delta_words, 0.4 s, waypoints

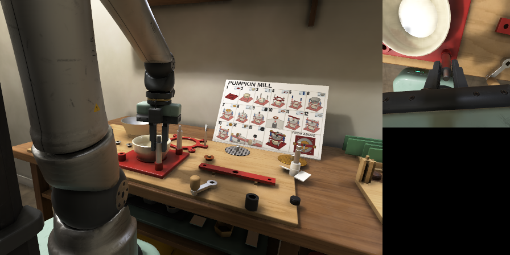R -80 213 570, 0 100 0, 99 0 -14, 19. Base. Camera 1117, 1 26 97, 100 -5 0

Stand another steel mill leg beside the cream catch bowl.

R up 6 tipaway 0 open 13 B500501500
